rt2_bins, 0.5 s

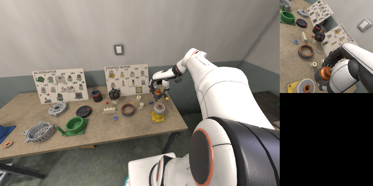R 480 -65 234, 2 0 -100, 74 67 1, 44, tips 22 33 177, 34 98 178, 9 98 178, -14 60 79, -31 59 72. Base. Camera 24 141 655, 74 -13 -66, -17 -98 0

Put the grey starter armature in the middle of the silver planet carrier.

0 105 116 119 127 127 136 201 128 128 128 128 128 128 128 128 128 128 128 128 128 128 128 128 128 128
